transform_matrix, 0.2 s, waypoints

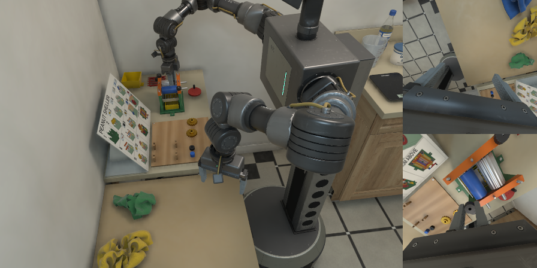R 498 -423 175, -1 0 -100, -44 -90 0, 22. L 401 340 313, 1 0 -100, 84 -54 1, 110. Base. Camera 508 874 1059, -7 -71 -70, -99 16 -6
right matrix: 0.899 -0.438 -0.006 0.498 -0.438 -0.899 0.001 -0.423 -0.006 0.002 -1.000 0.175; gripper: 0.022
left matrix: 0.539 0.843 0.006 0.401 0.843 -0.539 -0.001 0.340 0.002 0.005 -1.000 0.313; gripper: 0.110
base: 0.000 0.000 0.000

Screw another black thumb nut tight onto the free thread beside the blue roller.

right matrix: 0.999 -0.052 0.006 0.527 -0.052 -0.999 0.002 -0.421 0.006 -0.002 -1.000 0.176; gripper: 0.000
left matrix: 0.539 0.842 0.005 0.401 0.842 -0.539 -0.001 0.340 0.002 0.005 -1.000 0.313
